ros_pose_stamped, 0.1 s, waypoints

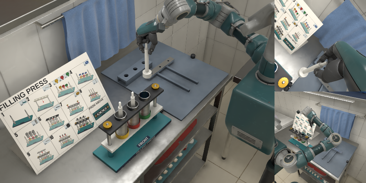R 499 34 323, -1 0 -100, 96 27 -1, 3, tips 15 34 124, 16 59 126, 7 45 63, -10 43 56, -22 42 50. Base. Camera -121 808 1036, 48 -55 -68, -76 -65 -1
pose: {position: {x: 0.4994, y: 0.0342, z: 0.3229}, orientation: {x: -0.603, y: -0.798, z: 0.004, w: 0.002}}
gripper: {position: 0.0030}
thumb: {thumb_x: 0.0151, thumb_y: 0.0338, thumb_z: 0.1242}
index: {index_x: 0.0160, index_y: 0.0585, index_z: 0.1256}
middle: {middle_x: 0.0066, middle_y: 0.0451, middle_z: 0.0628}
ring: {ring_x: -0.0102, ring_y: 0.0425, ring_z: 0.0559}
little: {little_x: -0.0219, little_y: 0.0421, little_z: 0.0505}
base: {forward: 0.0000, left: 0.0000, turn_left: 0.000}

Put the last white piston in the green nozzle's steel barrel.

pose: {position: {x: 0.4747, y: 0.0794, z: 0.3406}, orientation: {x: -0.663, y: -0.748, z: 0.005, w: -0.001}}
gripper: {position: 0.0007}
thumb: {thumb_x: 0.0161, thumb_y: 0.0457, thumb_z: 0.1206}
index: {index_x: 0.0177, index_y: 0.0474, index_z: 0.1219}
middle: {middle_x: 0.0066, middle_y: 0.0451, middle_z: 0.0627}
ring: {ring_x: -0.0104, ring_y: 0.0428, ring_z: 0.0558}
little: {little_x: -0.0213, little_y: 0.0412, little_z: 0.0510}
base: {forward: -0.0001, left: 0.0000, turn_left: 0.000}
